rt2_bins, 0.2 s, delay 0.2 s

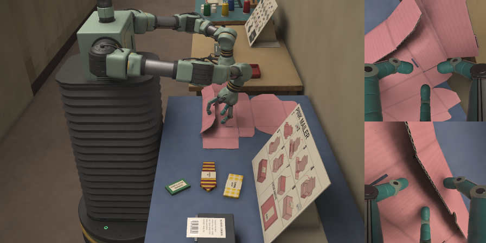R 479 -17 24, -39 0 -92, -46 86 20, 67, tips 0 -41 144, 36 21 144, -36 21 144. L 518 195 83, 0 4 -100, -1 100 4, 45, tips 0 30 133, 26 -15 133, -26 -15 133. Base. Camera 433 -1546 980, -7 84 -54, 100 6 -4

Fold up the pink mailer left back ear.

0 128 128 128 128 128 128 160 128 128 128 128 128 128 128 128 128 143 137 105 112 129 128 174 128 128 128 128 128 128 128 128 128 128 128 128
